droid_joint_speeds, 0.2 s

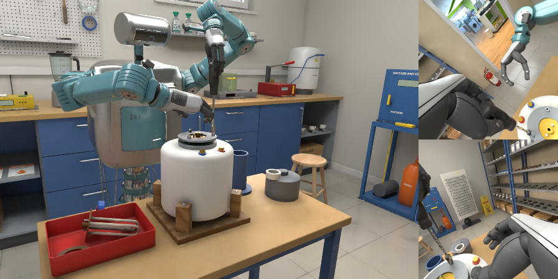R joints 99 16 -71 44 133 -75 -1, 596 -6 1090, -58 58 -57, 71 70 0, 45, tips 15 17 124, 21 77 126, 4 77 125. L joints 146 35 -98 99 100 -78 50, 503 112 1212, 3 2 -100, -96 26 -2, 22, tips 18 -28 125, 20 -66 125, 4 -63 125. Torso joints 244. Base. Camera 1330 -410 1243, -82 51 -26, 52 85 3

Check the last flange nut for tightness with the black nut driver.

[0.00, 0.00, 0.00, 0.00, 0.00, 0.00, 0.00, 0.52, 0.000, 0.000, 0.000, 0.000, 0.000, 0.000, 0.000, 0.000, 0.000, 0.01, 0.02, 0.00, 0.02, 0.00, -0.01, 0.00, 0.93, -0.008, 0.004, -0.004, 0.000, 0.000, 0.000, 0.000, 0.000, 0.000, 0.000, 0.000, 0.000, 0.00]
